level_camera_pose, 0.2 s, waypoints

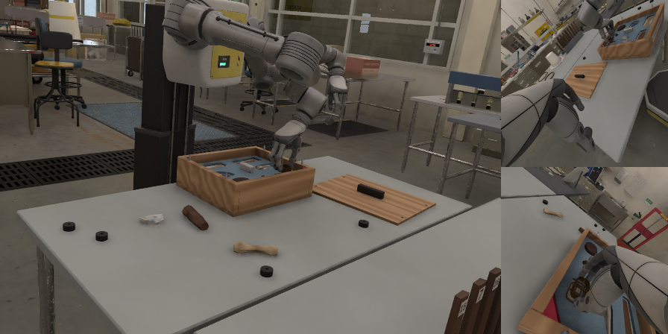R 153 427 1418, -3 100 -2, -76 -3 -65, 40, tips 14 21 134, 26 77 135, 7 77 135, -11 47 60. L 379 316 1917, 0 100 0, -15 0 99, 23, tips 15 -24 123, 17 -78 124, 7 -47 80, -11 -43 71. Base. Camera 529, 3 30 95, 99 -10 0
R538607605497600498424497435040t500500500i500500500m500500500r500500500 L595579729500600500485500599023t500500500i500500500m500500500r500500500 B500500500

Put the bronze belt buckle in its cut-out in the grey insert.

R538610605499600497424498435025t500508499i499496499m500496499r500499500 L595579729500600501485499599023
